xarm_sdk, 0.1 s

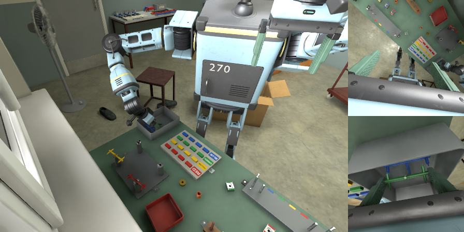R 208 -356 806, -44 26 -86, -51 -86 1, 91. L 474 98 1338, -1 0 -100, 0 -100 0, 110. Base. Camera 921 -23 1509, -74 -22 -64, -29 96 1
right.set_servo_cartesian([208.1, -356.4, 806.3, 179.5, 30.5, -31.2])
right.set_gripper_position(704)
left.set_servo_cartesian([474.1, 97.6, 1337.8, 179.9, 0.4, 0.0])
left.set_gripper_position(850)
base.move(0.0, 0.0, 0.0)

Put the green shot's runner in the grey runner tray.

right.set_servo_cartesian([208.3, -356.4, 806.4, 179.4, 30.5, -31.2])
right.set_gripper_position(580)
left.set_servo_cartesian([473.8, 97.7, 1338.2, 179.9, 0.4, 0.0])
base.move(0.0, -0.1, 0.0)
